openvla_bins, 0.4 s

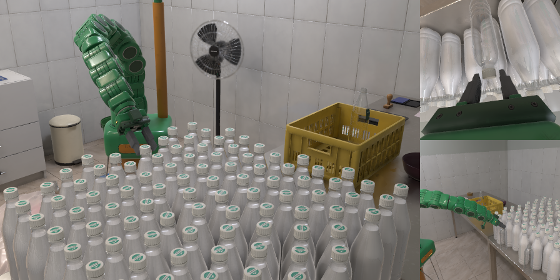R -195 24 1363, 48 82 -30, 78 -24 58, 42. Camera 1606, 0 -93 -38

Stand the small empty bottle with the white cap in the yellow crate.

129 133 128 127 128 128 105
